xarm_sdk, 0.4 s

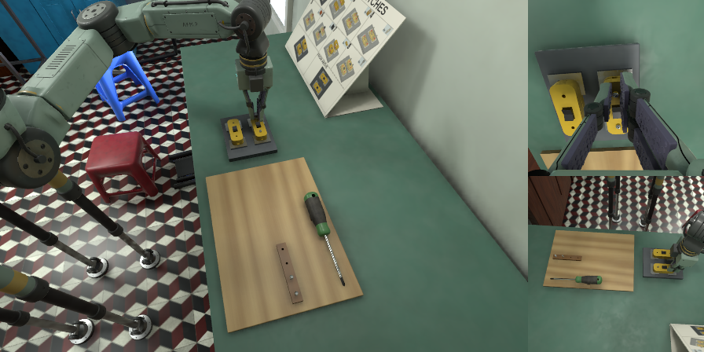R 683 218 56, -1 -1 -100, 100 5 -1, 10. Camera 650 -358 552, 5 58 -81, 99 -11 -2
arm.set_servo_cartesian([682.7, 218.0, 56.5, -179.5, 0.6, 92.8])
arm.set_gripper_position(69)

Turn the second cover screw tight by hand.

arm.set_servo_cartesian([677.3, 214.6, 56.2, -179.5, 0.1, 146.9])
arm.set_gripper_position(149)
